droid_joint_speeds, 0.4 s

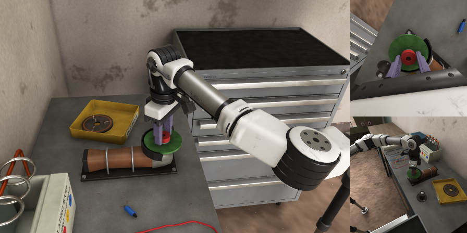R joints -25 96 82 82 85 99 159, 798 -159 109, 0 0 -100, 60 80 0, 39. Torso joints 506. Base. Camera 862 466 625, -12 -80 -58, -99 12 4

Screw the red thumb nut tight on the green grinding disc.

[-0.01, 0.01, 0.01, 0.01, 0.00, -0.02, -0.20, 0.51, 0.000, 0.000, 0.000, 0.000]
